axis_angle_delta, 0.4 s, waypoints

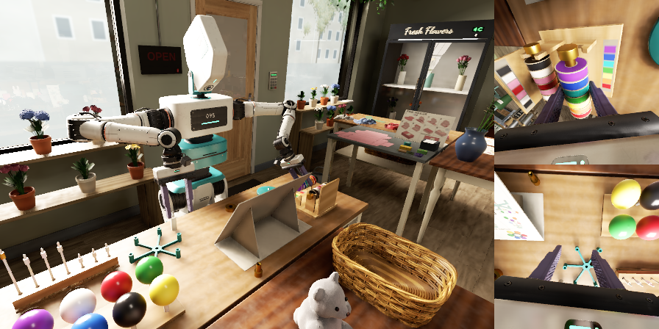R 433 -330 217, 15 -2 -99, -11 -99 0, 68. L 450 389 105, 44 35 -83, -88 -2 -48, 54. Base. Camera 1174 -702 733, -68 63 -38, 67 74 3

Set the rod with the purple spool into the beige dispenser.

right position: 0.0 0.0 0.1
left position: 0.0 -0.1 -0.9; rotation: 0.66 -0.39 -0.64 0.2; gripper: 4.6
base: 0.0 0.0 0.0
